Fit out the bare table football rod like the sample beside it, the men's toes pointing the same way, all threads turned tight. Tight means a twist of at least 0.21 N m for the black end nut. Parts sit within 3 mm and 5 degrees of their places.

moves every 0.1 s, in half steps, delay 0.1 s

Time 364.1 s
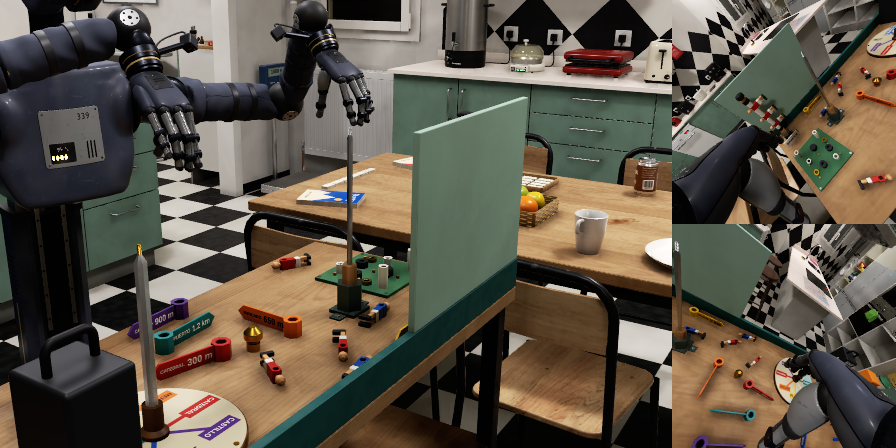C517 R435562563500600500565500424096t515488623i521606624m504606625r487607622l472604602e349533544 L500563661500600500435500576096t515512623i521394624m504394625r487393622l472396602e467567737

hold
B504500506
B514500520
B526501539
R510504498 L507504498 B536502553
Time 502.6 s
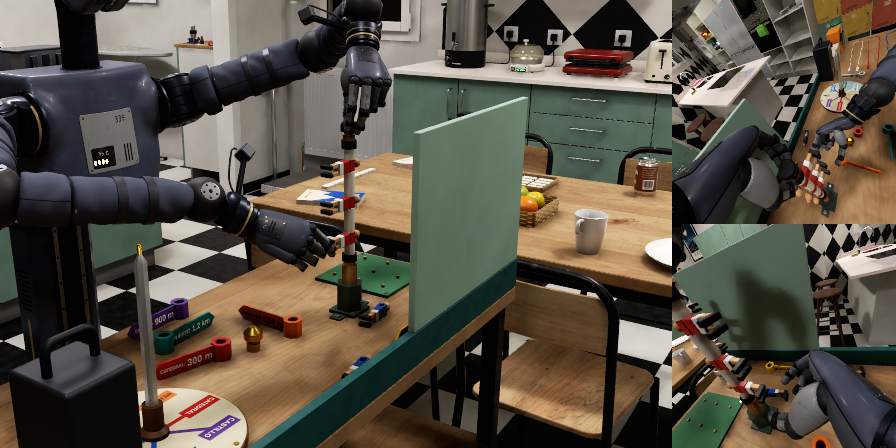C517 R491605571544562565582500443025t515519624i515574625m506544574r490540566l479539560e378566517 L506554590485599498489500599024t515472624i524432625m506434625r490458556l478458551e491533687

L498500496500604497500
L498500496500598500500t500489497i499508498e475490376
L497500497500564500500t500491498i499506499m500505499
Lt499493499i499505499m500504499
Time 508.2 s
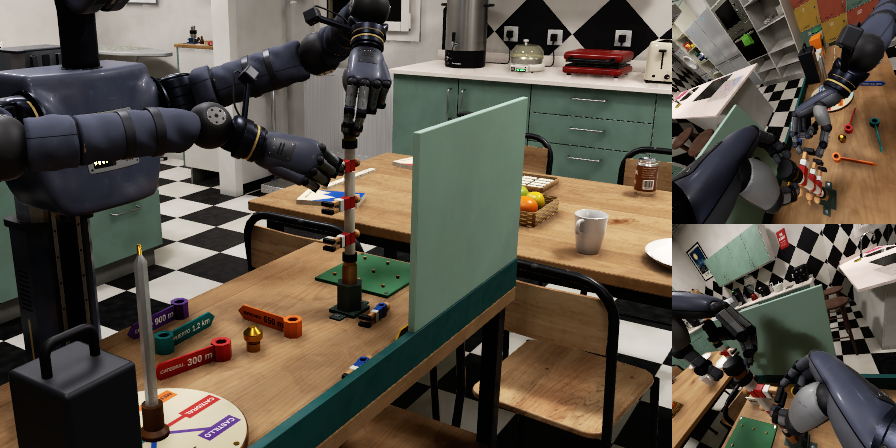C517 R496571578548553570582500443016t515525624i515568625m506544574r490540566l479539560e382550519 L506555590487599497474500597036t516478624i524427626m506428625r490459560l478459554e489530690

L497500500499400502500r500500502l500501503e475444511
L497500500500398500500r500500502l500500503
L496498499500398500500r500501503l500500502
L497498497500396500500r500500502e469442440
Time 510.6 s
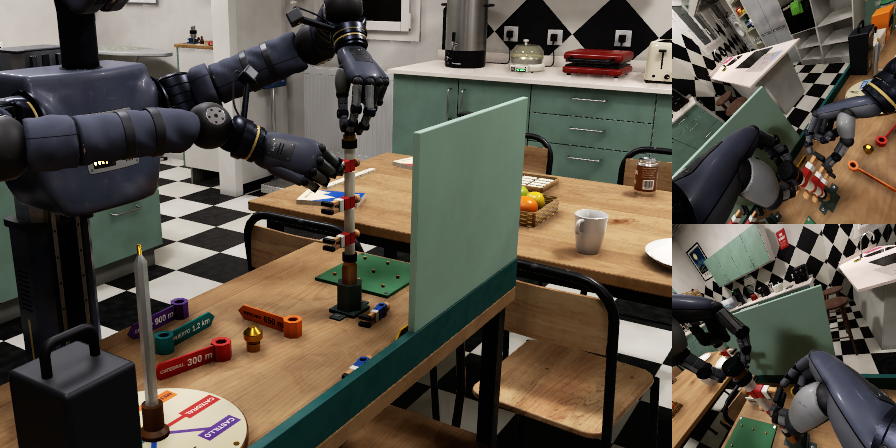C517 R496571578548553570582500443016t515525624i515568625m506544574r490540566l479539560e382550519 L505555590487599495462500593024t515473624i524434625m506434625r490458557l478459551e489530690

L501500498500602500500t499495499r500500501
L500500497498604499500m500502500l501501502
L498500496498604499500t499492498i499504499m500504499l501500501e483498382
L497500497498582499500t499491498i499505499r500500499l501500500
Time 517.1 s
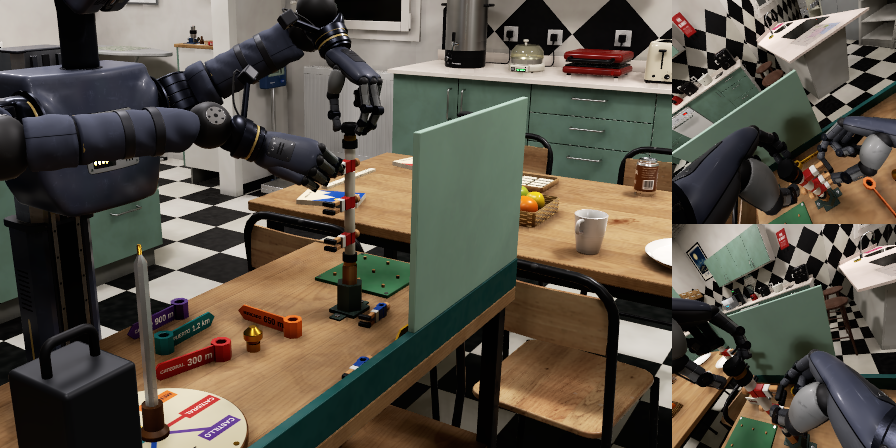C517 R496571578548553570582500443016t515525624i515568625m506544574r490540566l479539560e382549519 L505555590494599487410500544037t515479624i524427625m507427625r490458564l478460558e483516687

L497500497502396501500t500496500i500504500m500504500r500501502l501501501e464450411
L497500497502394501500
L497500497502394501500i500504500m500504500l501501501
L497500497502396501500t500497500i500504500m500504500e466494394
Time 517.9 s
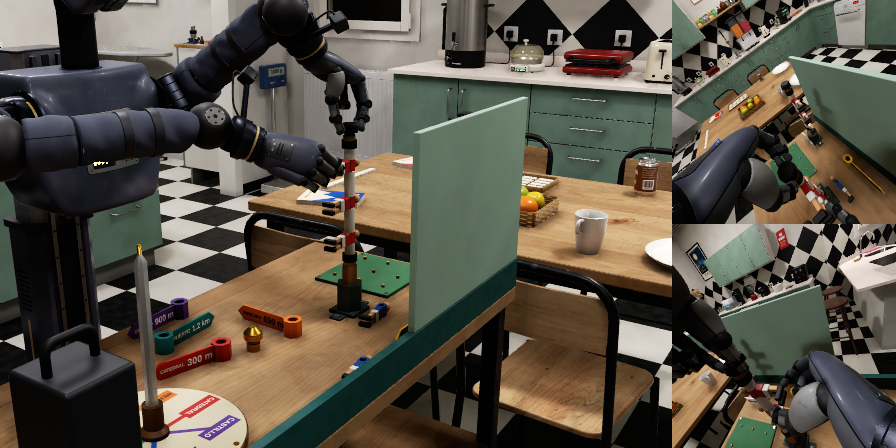C517 R496571577548553570582500443016t515525624i515568625m506544574r490540566l479539560e382549519 L505555589510599490430500428026t515475624i524434625m507433625r490459566l479461560e472509656

L502500507499590502500t502475491i498512496m499512495e526496591
R500500503 L502500504500604500500t501478493i499511497m500510496r500500497l501500497
L502498501500606500500m500511496r500500497
L503498500500604500500t500480494m500510497l501499498e535536596
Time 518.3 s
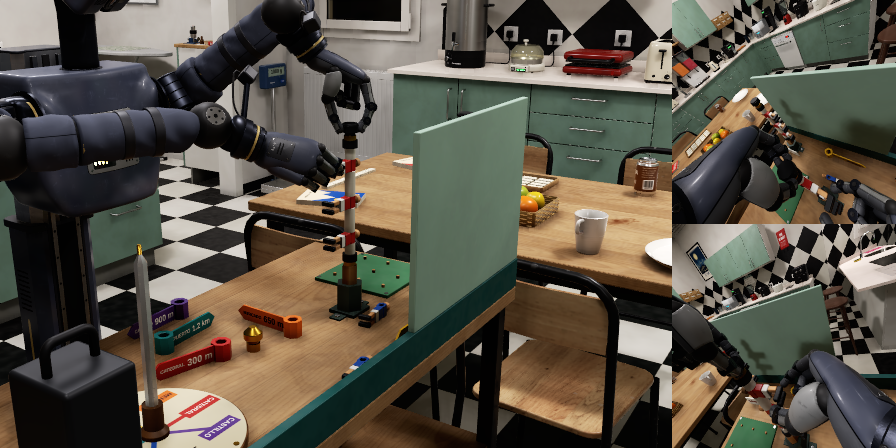C517 R496571578548553570582500443016t515525624i515568625m506544574r490540566l479539560e382549519 L505555590503599486403500477022t516472623i523434625m506435624r490459563l479461556e477509672

L503500500498604499500t500483495i499509498m500509498r499500497l500500498
L500500500497606500500t499485496i499507498m500507498l500500498
L502500501499604502500t499488497i499506499m500506498r500499497l500500498e527558549
L503500500500602500500t499491498i499504499m500505498l500499498
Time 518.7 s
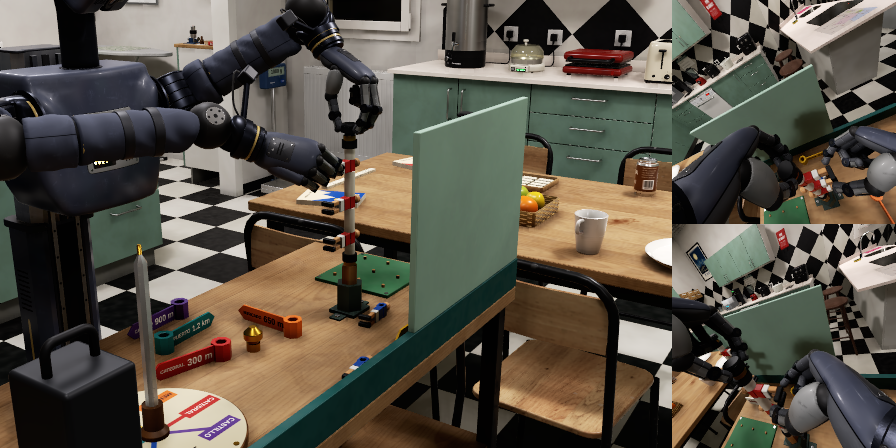C517 R496571578548553570582500443016t515525624i515568625m506544574r490540566l479539560e382549519 L505555590493599488415500552022t516472624i524435625m506435625r490460559l479461554e485519689

L503500497498600499500t499494499i499503499m500503499r500499498e529568496
L503500497499600502500t498495499r499499498l500499499
L504500498499600502500m500502499l500499499
L503500497498602499500r500499499
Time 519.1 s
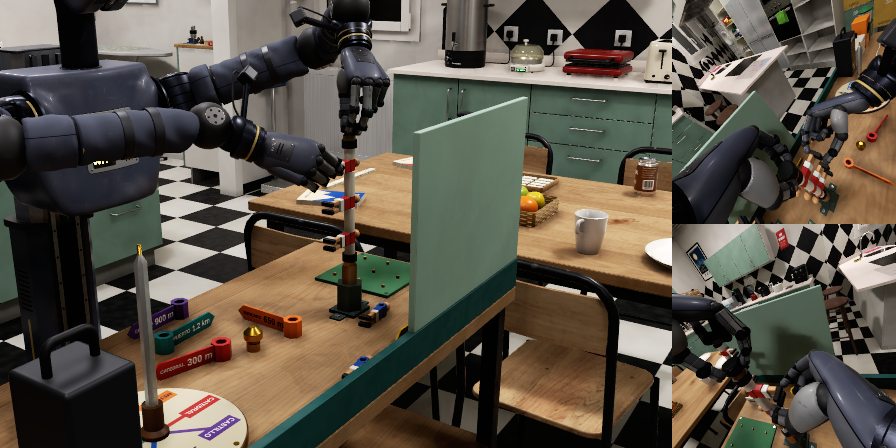C517 R496571578548553570582500443016t515525624i515568625m506544574r490540566l479539560e382549519 L506555590486599498482500598024t515473624i524434625m506435625r490458556l478459551e491534686

L500500497498604499500
L498500496500604500500t499493498m500504499r500499500e486500388
L498500496500594500500t500491498i499504499
L498498499498558499500i499505499m500505499
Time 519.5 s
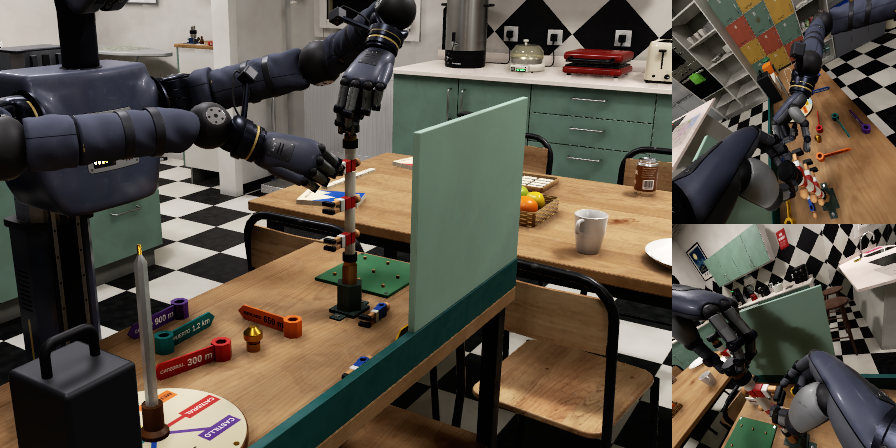C517 R496571578548553570582500443016t515525624i515568625m506544574r490540566l479539560e382549519 L506555590487599506547501588024t515473624i524434625m506434625r490457556l478459551e490536670

L497500500500522497500t499490497m500505498
L500498503501504498500t499489497i500506499m500506498
hold
Lt499490498
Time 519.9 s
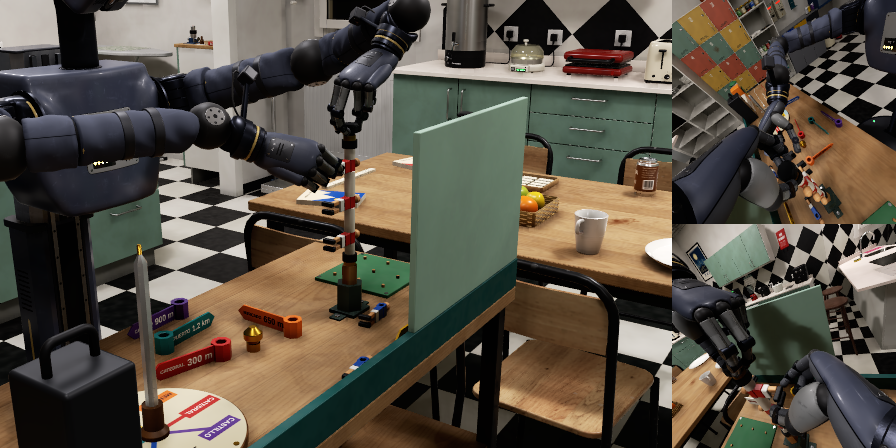C517 R496571578548553570582500443016t515525624i515568625m506544574r490540566l479539560e382549519 L506555590489599509568501573023t515473624i523435625m506435625r490457556l478459551e488536660

L500500500i499505499
Lt499491498i499504499m501505499l500499500
Lt499492498m501504499
L502500501500496500500t500496499i500502499m500502499
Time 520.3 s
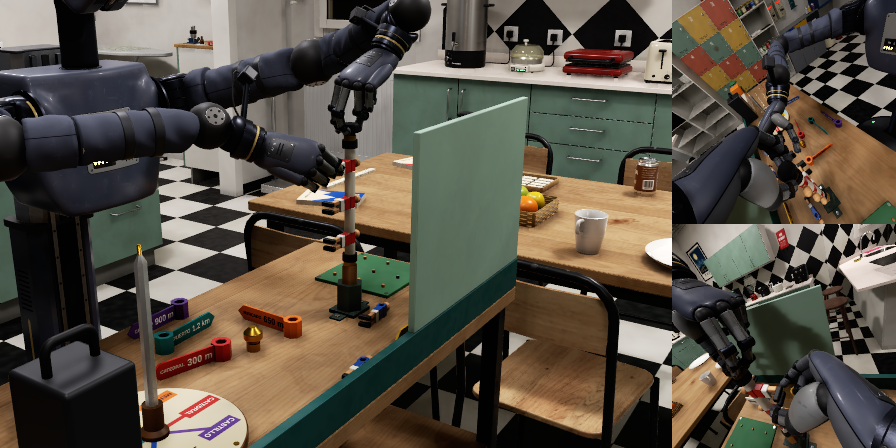C517 R496571577548553570582500443016t515525624i515568625m506544574r490540566l479539560e382549519 L506555590489599509568501573023t515473624i524435625m506435625r490457556l478458551e488535660

L500500500500492500500t501500500i500501500m499501500l500501500
L502500501500468500500t500501500i500499500m499499500e512498549
L500500503500430500500t500503500i500497500m500498500
L501500506500404500500t500504500i500496500m500496500
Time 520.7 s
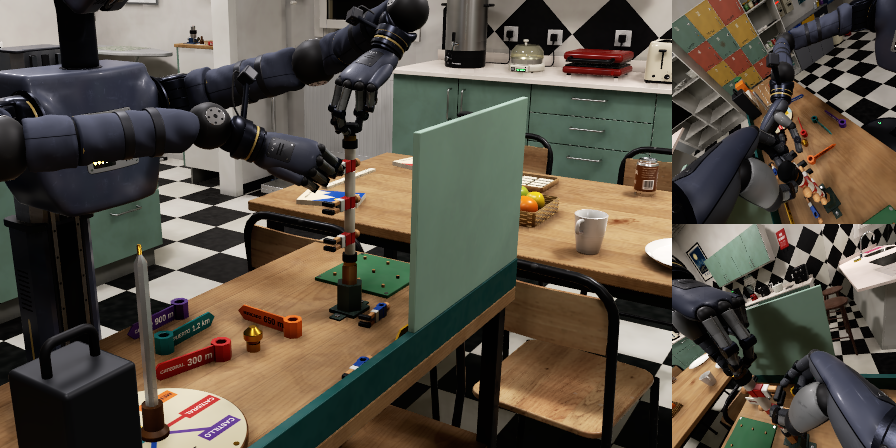C517 R496571577548553570582500443016t515525624i515568625m506544574r490540566l479539560e382549519 L506555589488599508554500584026t514475624i524434625m506433626r490457556l478459551e490535670

L499500507500396500500t501505500i500494500m500495500r500501502l501500501e504486612
L497498503498398499500t501503500m500496500r500500504l501502503
L496498502498400499500r500502505l501502505
L496500499499400502500r500501503l500501503e479452545
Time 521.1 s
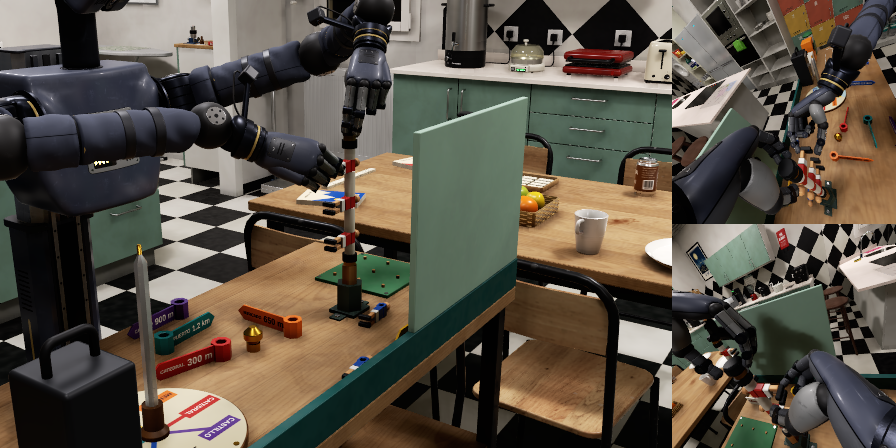C517 R496571578548553570582500443016t515525624i515568625m506544574r490540566l479539560e382549519 L506555590487599498482500598036t515479624i524427625m506428626r490458559l478460553e490531690

L497500500499400502500r500500502l500500502
L496498502499400502500r500500502l501500502
L496498499500398500500l501500502
L497500497500396500500r500500502e471442447
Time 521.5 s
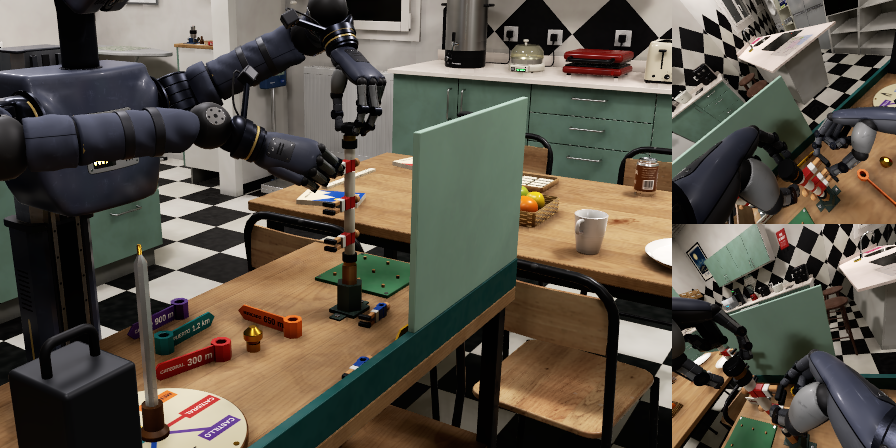C517 R496571578548553570582500443016t515525624i515568625m506544574r490540566l479539560e382549519 L505555590491599489420500560037t515480624i524427625m506428626r490459563l479461557e484519689

L497500497500396500500r500500502l500500502
L498500499502396501500t500495500i500505500m500505500r500501503l500500502
L498500499502394501500e465462401
L497500497502394501500i500505500m500505500
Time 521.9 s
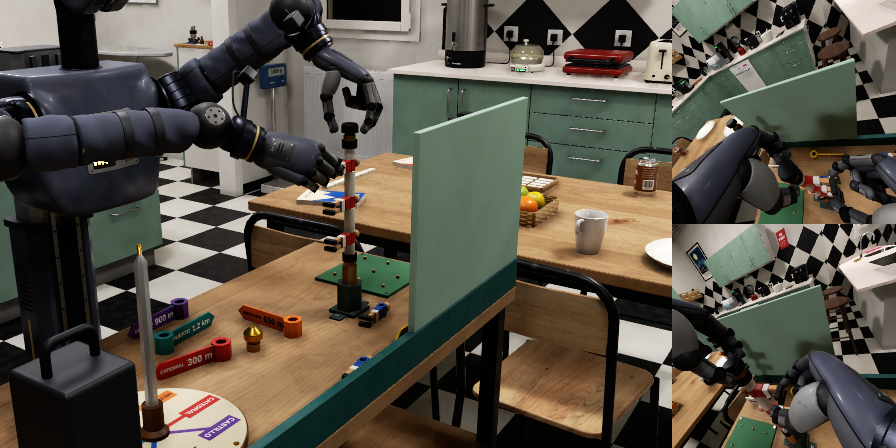C517 R496571578548553570582500443016t515525624i515568625m506544574r490540566l479539560e382549519 L505555590500599485400500498035t515478624i524428625m506429626r490459565l479461559e480511678

L495500496502396501500t500496500i500503500
L495502496500414503500t500495499i499503499m500503499r500500499e470504411
L497502497502456501500t501486496i499507498m500507497r500500497l500500498
L499500502500506500500t502480494i498510497m500511496l501500497
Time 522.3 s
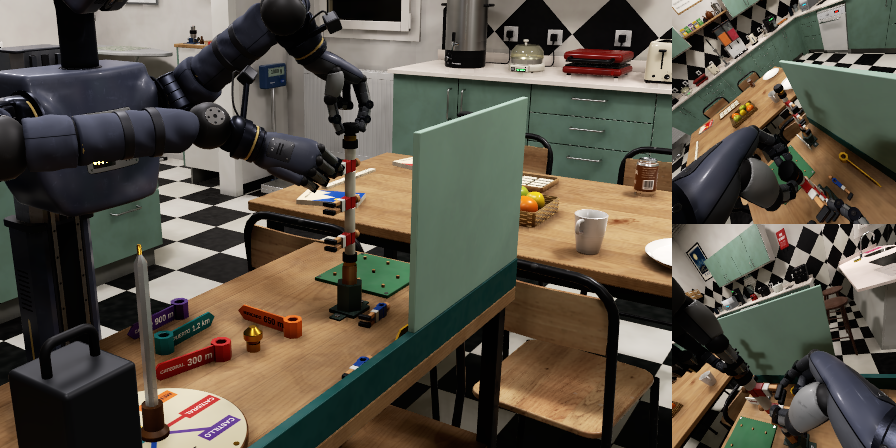C517 R496572577548553570582500443016t515525624i515568625m506544574r490540566l479539560e382550519 L505555589510599490430500429025t515473624i524434625m506434625r490460566l478461559e472509656

L501500506500558500500t502483495i499509498m500510496r500500497
L501498506499592502500r500500497l501499497
L502498504499604502500t501485496i499508498m500508497r500500497e534510603
L503500503500604500500t501486496i499507498r500500497l500500498
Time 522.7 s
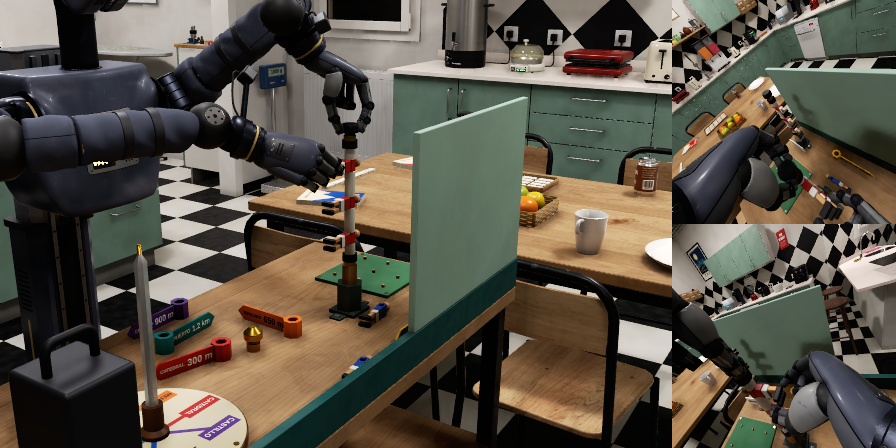C517 R496571577548553570582500443016t515525624i515568625m506544574r490540566l479539560e382549519 L505555590505599487409500459022t515472624i524435625m506435625r490460562l479461556e476509666

L500500500500604500500t501488497i499506499m500506498r500500497l500500498
L500498500500604500500t500489497l500499498e532548584
L503498500497604500500t500490498i499505499m500505499r500499498l500499498
L503500500497604500500t500492498r500499498
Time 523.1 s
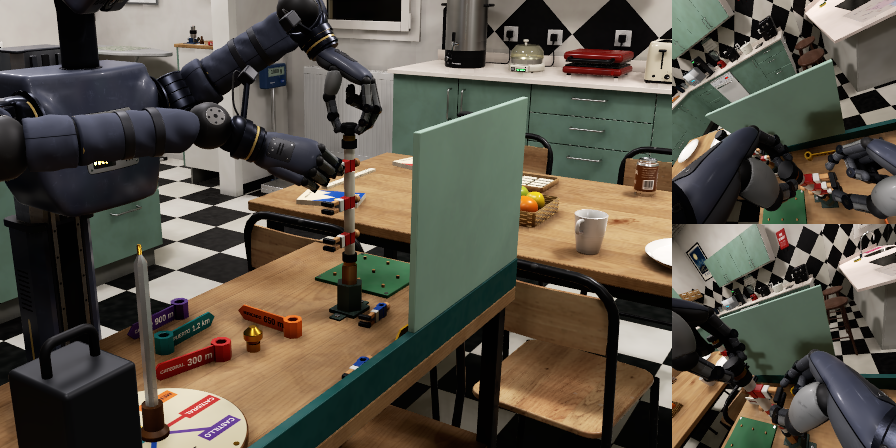C517 R496571578548553570582500443016t515525624i515568625m506544574r490540566l479539560e382549519 L505555590494599488410500543023t516472624i524434625m506435625r490460558l479460553e484519689

L503500500500602500500t500493499i499504499m500504499l500499499
L503500497500600500500t499495499i499503499m500503499r499499499
L503500497500600500500t499496499i500502499m500502499r499498500
L501500498498600499500t499496499i500501499r500499501l500500501
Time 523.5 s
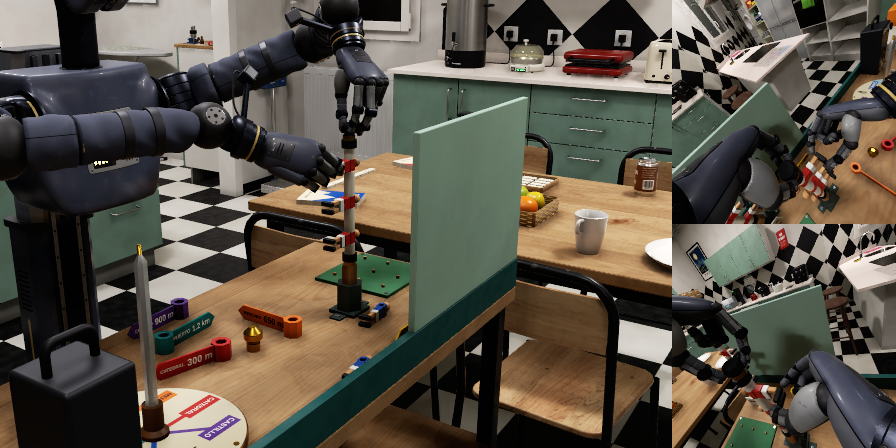C517 R496571578548553570582500443016t515525624i515568625m506544574r490540566l479539560e382549519 L505555590487599494455500590024t516473624i524434625m506435625r490459557l478459551e489529691

L500500497498602499500t499497499r500500502l501501502
L500500497500604500500t499495499i499503500m500503499
L500500497500604500500t499492498i499505499m500505498r500500499l501500500
L498500496498594499500i500504499m500504498r500500499l500500499e476490384
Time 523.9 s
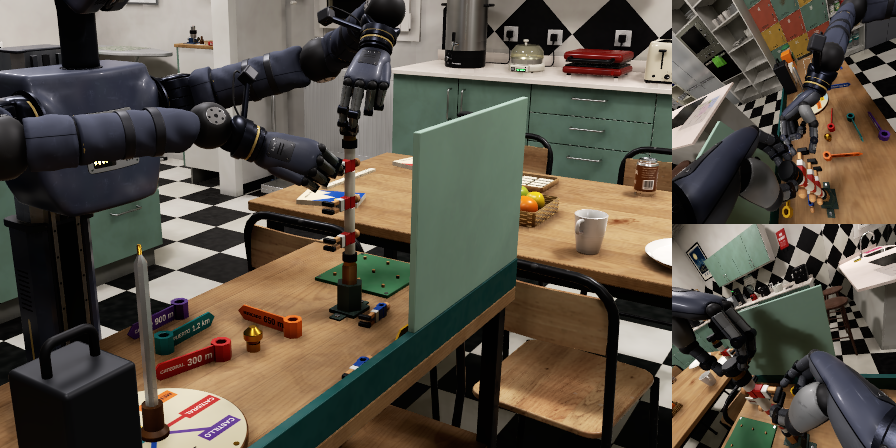C517 R496571578548553570582500443016t515525624i515568625m506544574r490540566l479539560e382549519 L506555590486599504529500596025t515474624i524433625m506434625r490458559l479459553e491537676

L498500499498554499500t500498500i500501500m500501500
L499498502501504498500t500501500i500498500m500499500r500500501l500500501
L502500507501452498500t500502500i500497500m500497500l500500501
L504500508501414498500t500503500i500496500m500496500e521498610
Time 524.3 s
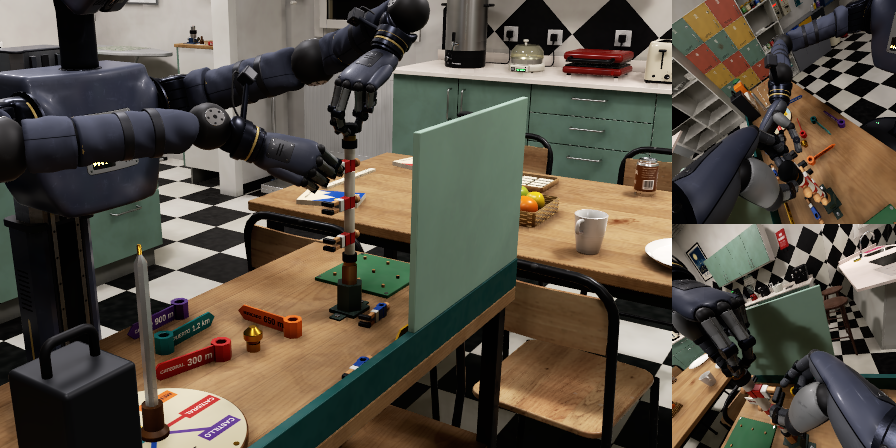C517 R496571577548553570582500443016t515525624i515568625m506544574r490540566l479539560e382549519 L505555589489599508560500580026t515475624i524433625m506434625r490458558l478459553e490536667

L502498507500398500500t500504500i500496500m500495500e510486617
L497498503499396502500m500497500
L494500501497398500500
L497500500498400499500m500498500
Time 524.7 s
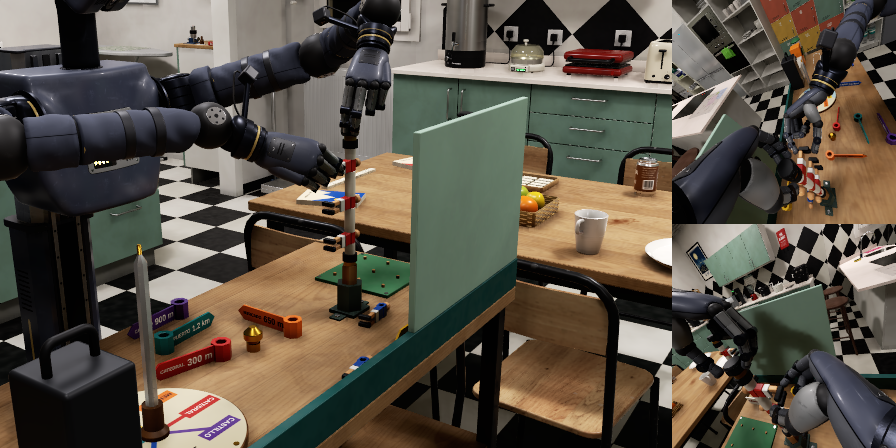C517 R496571578548553570582500443016t515525624i515568625m506544574r490540566l479539560e382549519 L506555590486599501500499600034t515478624i524429625m506429625r490458559l478459553e491533684

L499500502500400500500i500499500r500502503l500500502e478448533
L497498500499400502500
L496498499499400502500r500502504l501502503
L496500499500398500500r500500502l501501504e472440459
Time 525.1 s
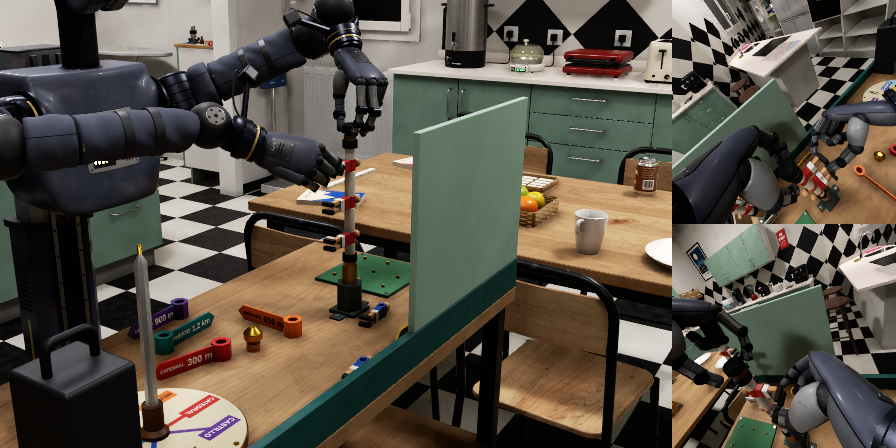C517 R496571578548553570582500443016t515525624i515568625m506544574r490540566l479539560e382549519 L505555590490599489426500568036t515479624i524428625m506427625r490460561l478459555e485521691

L497500497500394500500r500500502l501501503
L497498497500394500500t500498500i500502500m500502500r500499503l500500503
L497498497502396501500t500495500i500504500m500505500e464458405
L497500497502396501500i500504500
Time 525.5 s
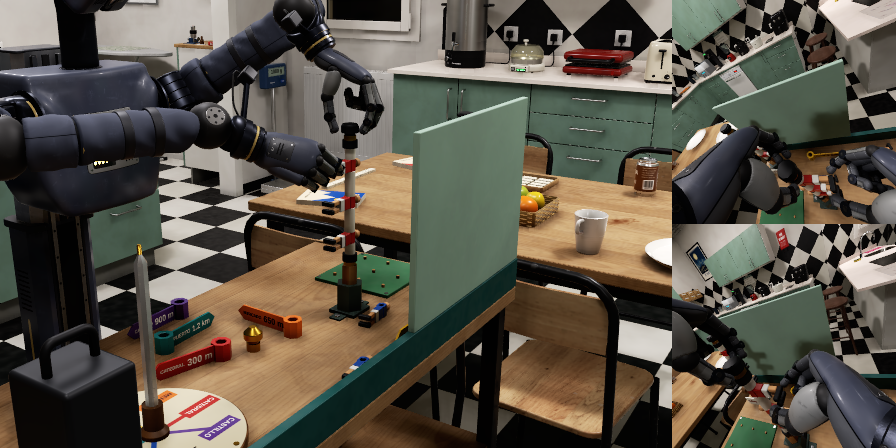C517 R496571578548553570582500443016t515525624i515568625m506544574r490540566l479539560e382549519 L505555590499599485400500507036t515478624i524428625m506427625r490460564l479461559e481512680

L497500497502394501500t500496500i500504500m500505500
L497502497502398501500t500496500i500504500m500504500e467498395
L497502497502434501500t500493499m500503499l500500499
L498500499502480501500t502481494i498508497m500508496r500500497l500500497
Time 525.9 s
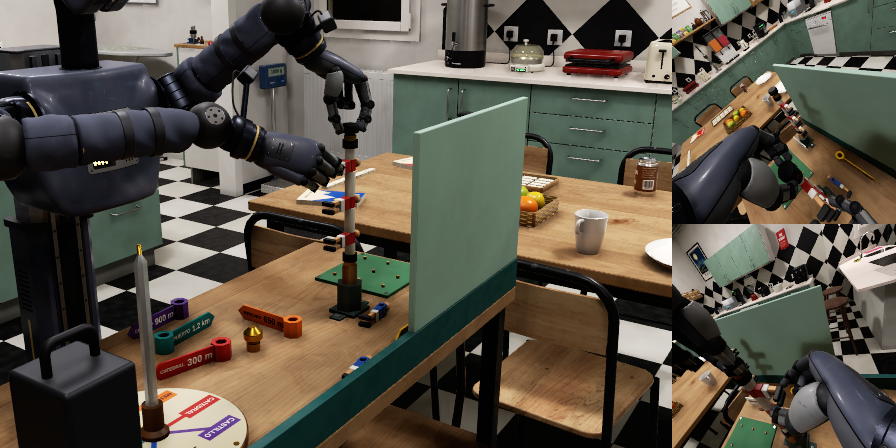C517 R496571577548553570582500443016t515525624i515568625m506544574r490540566l479539560e382549519 L505555590509599489423500436026t515474624i524433625m506433625r490459566l479461560e473509659

L500502503500534500500t504472489i498513495m500513494l501500497
L501502506499578502500t504477492i498512497m500511496r500500497
L501500506499600502500i498513496m500512496r500500497l501499498e531502601
L502500504500604500500i498514496l501500498
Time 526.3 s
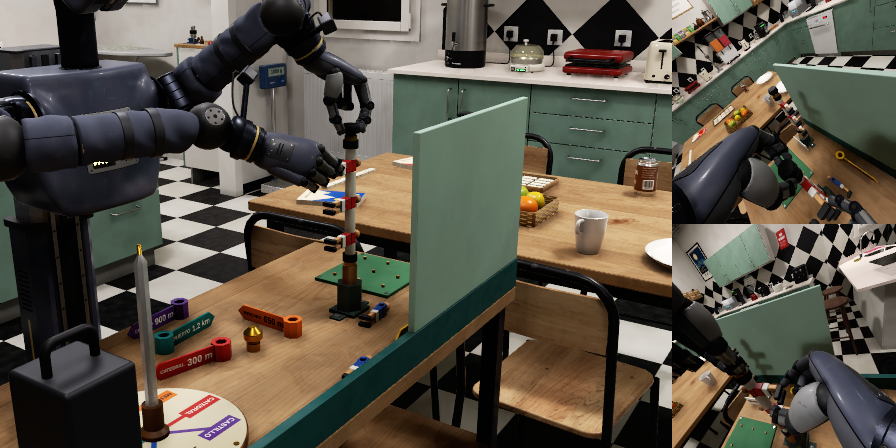C517 R496571577548553570582500443016t515525624i515568625m506544574r490540566l479539560e382549519 L505555590505599487409499459022t517471624i524433625m506434624r490460563l479461557e477509669

L503500500500606500500t500480494i499513497m499509497r500500497l500500498
L503500500500604500500t499482494i499511497m499508497r500500497l500500498e533544589
L503500500500604500500t499484495i499510498m500507498l500500498
L502500501500604500500t498486496i498508498m501506498r500499497l500499498
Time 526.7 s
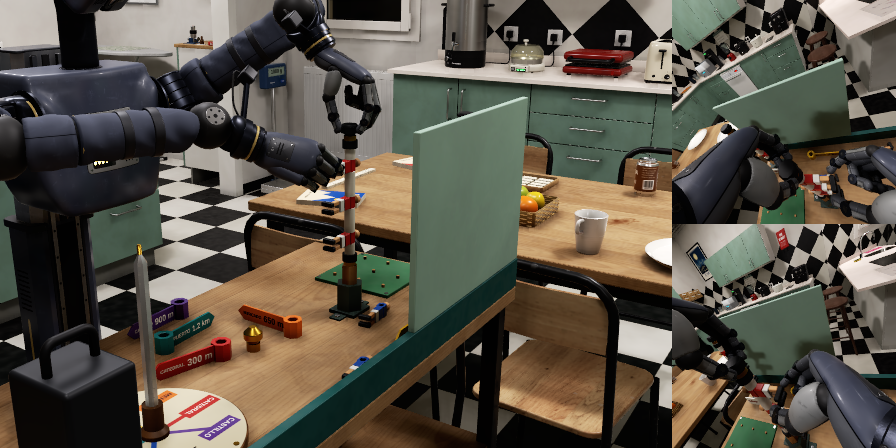C517 R496571578548553570582500443016t515525624i515568625m506544574r490540566l479539560e382549519 L505555590496599487403500525022t517471624i524433625m505435624r490460560l479460554e482514684

L503500500497602500500t498487496m501505498l500499498e526556537
L504500498498602499500t498489497i499507498m500504498e527562512
L503500497500600500500r499499499l500499499
L501500498500600500500t498488497m500505498
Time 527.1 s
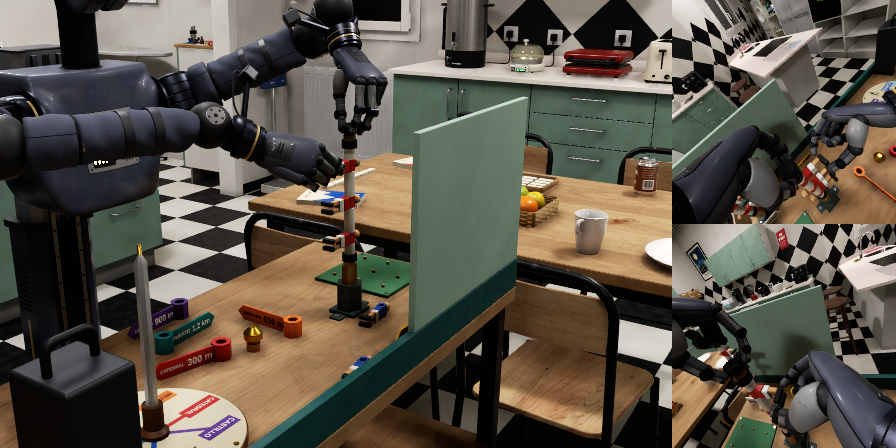C517 R496571578548553570582500443016t515525624i515568625m506544574r490540566l479539560e382549519 L505555590488599493448500585023t516472624i524433625m506435625r490459557l479459552e488527692

L500500497498602499500t499487496i499508498r499499499
L500500497498604499500t499486496m500506498r500499499
L500500497500604500500
L498500496501602498500t499485496i498509498r500499500e480494380
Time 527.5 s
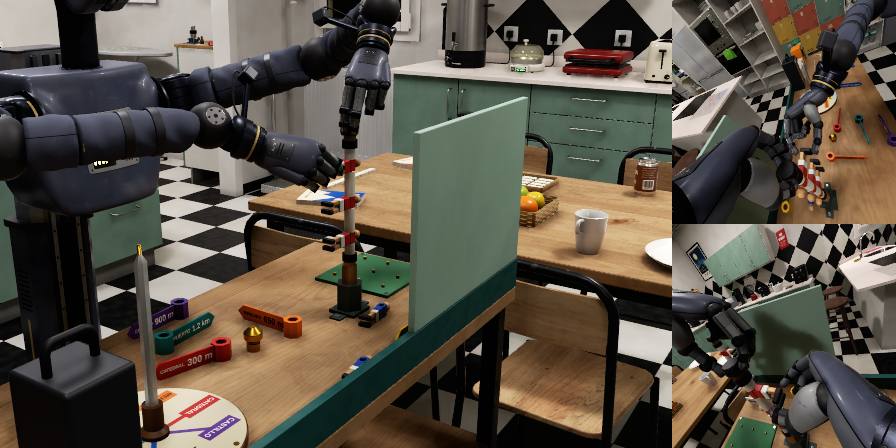C517 R496571578548553570582500443016t515525624i515568625m506544574r490540566l479539560e382549519 L506555590486599502519500598023t516472624i524433625m506435625r490458556l478458551e491536679

L497500497498578499500m500507498
L497498500498540499500
Rt500501500 Lm500506498
Lt499485496i499508498m500505498
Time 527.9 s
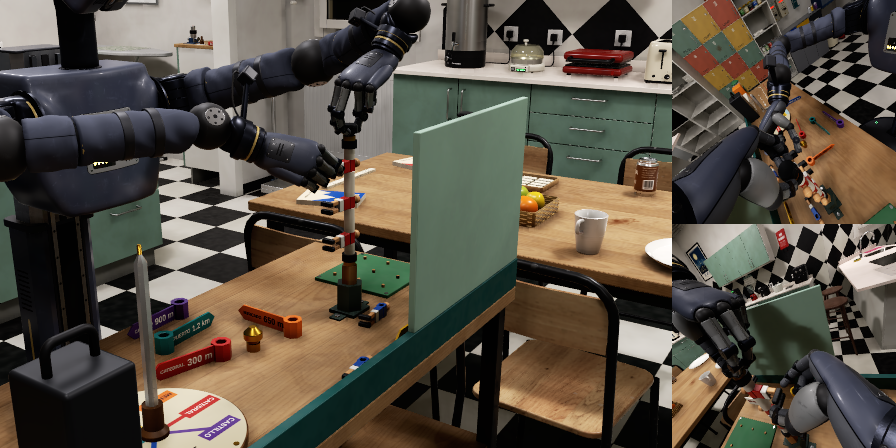C517 R496571577548553570582500443016t515525624i515568625m506544574r490540566l479539560e382549519 L506555589489599509568501573023t516472624i524434625m506435625r490457556l478458551e488536660

Lt499486496i499507498
Lt499487497
Lt499490498i499505499m500503499
L500500500500494500500t500497500i500502500m500501500
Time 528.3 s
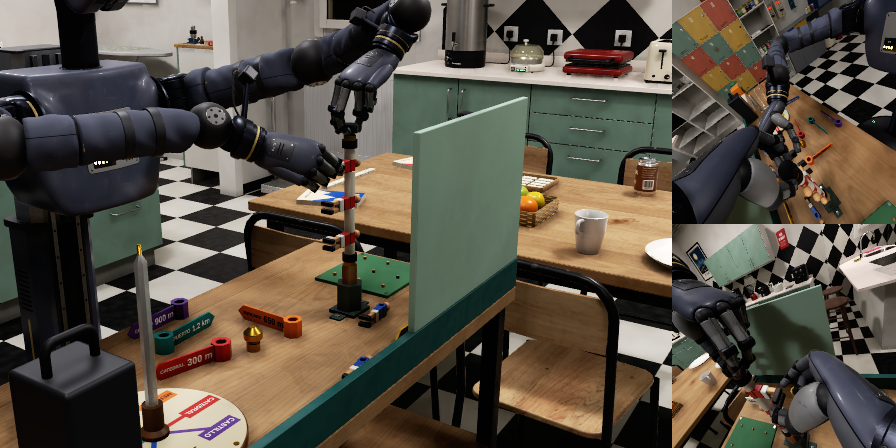C517 R496571578548553570582500443016t515525624i515568625m506544574r490540566l479539560e382549519 L506555590489599509568501573023t516472624i524433625m506435625r490457556l478458551e488536660

L502500501500482500500t500501500i500499500m500499500
L500500503500452500500t500502500i500498500m500498500e516500568
L500502503500422500500t500503500i500497500m500497500
L501500506500406500500t500504500i500496500m500496500
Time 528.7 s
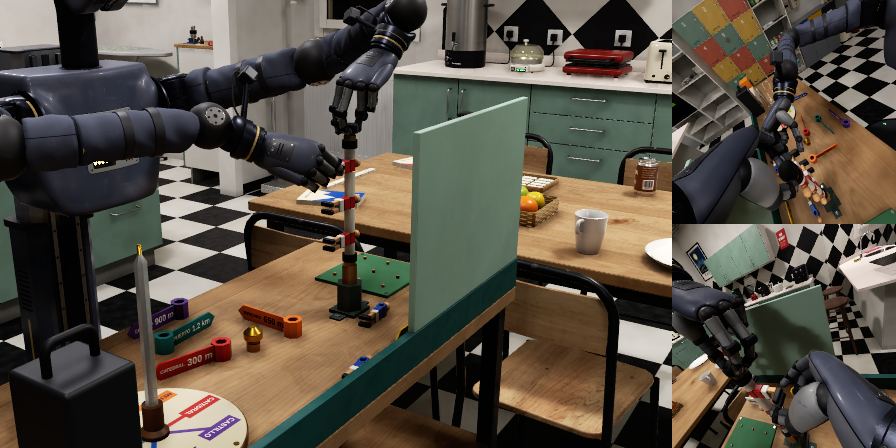C517 R496571577548553570582500443016t515525624i515568625m506544574r490540566l479539560e382549519 L506555589488599507555500584027t515474625i524432626m506433625r490457556l478458551e490536667

L499498504500402500500t500504500i500496500m500495500r500502503l501502502e499482598
L497498503499404502500r500502506l501502505
L496500502499404502500t500494500i500506500m500505500r500502509l500502508
L497500500500404500500i500506500m500505500l500501506e480454540
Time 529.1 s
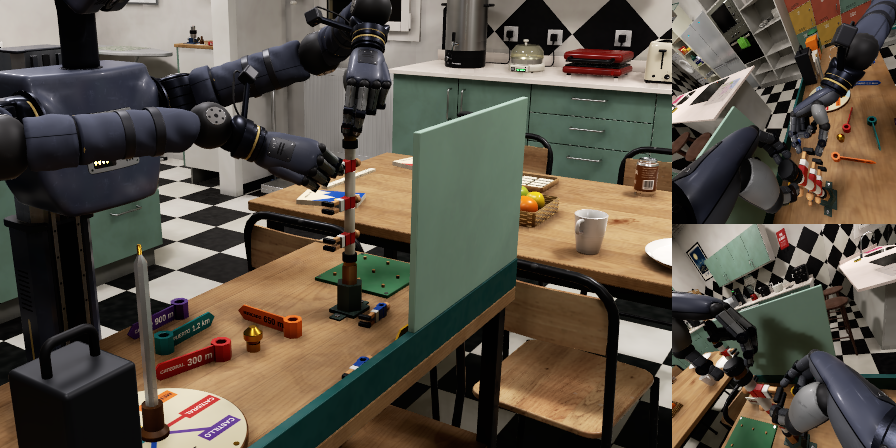C517 R496571578548553570582500443015t515525624i515568625m506544574r490540566l479539560e382549519 L506555590486599497479500598036t515478625i524427626m506428625r490459561l479460555e490531690

L497500500500410500500i500506500m500505500
L497498500497446500500t500499500i500502500m501500500
L498498499497484500500t501486496i499507498m500506498r500500499l501500499
L503500500500502500500t503474491i498513496m500512495r500500497l501500497
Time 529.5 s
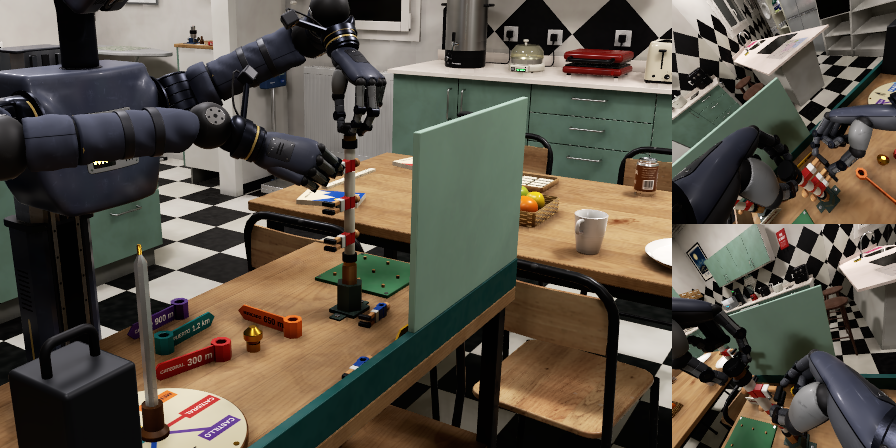C517 R495571578548553570582500443015t515525624i515568625m506544574r490540566l479539560e382549519 L505555590490599490435501576026t515474625i524433626m506432626r490460566l478461559e487524692

L503500500502514501500t504471489i498515495m499514494
L500498500502546501500t503474490i498514495r500500497l501500497
L498498499500576500500t503475491r500500497
L501498498498592499500t502476492i498513496m500512496l501499498e517538470
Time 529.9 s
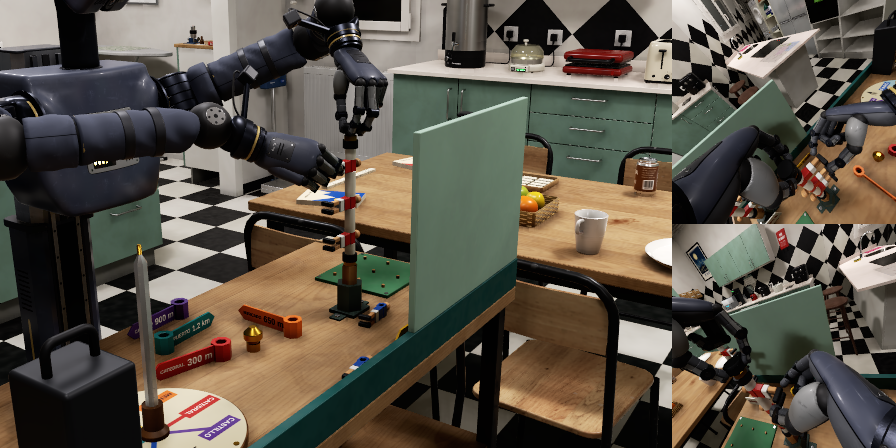C517 R496571578548553570582500443016t515525624i515568625m506544574r490540566l479539560e382549519 L505555590487599494453500588022t516471624i524434625m505434624r490460562l479461556e489529691

L503498497500596500500t501477492m500511496r500500497l500500498
L500498497500598500500t500478493i498512497m500509497l500500498
R500500497 L498498496498598499500t499480493i498511497r500499497l500500498
L500498497498598499500t499481494m501508497l500499498e490504393
